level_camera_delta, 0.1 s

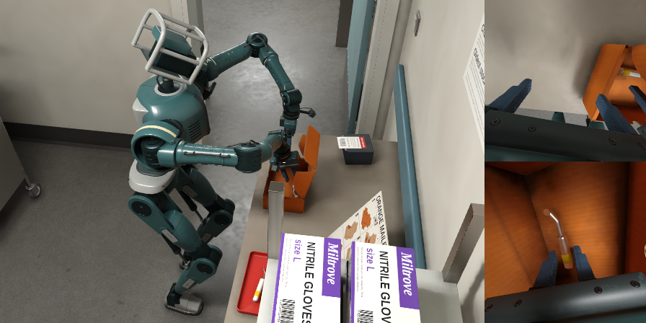R 160 1361 1394, 30 95 -5, -94 30 16, 28. L 165 1315 1571, -2 99 -10, -19 -10 -98, 110. Base. Camera 1410, -2 67 74, 100 3 0

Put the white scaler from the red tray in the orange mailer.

R474454499499500500500 L502498511500500500500 B500500500
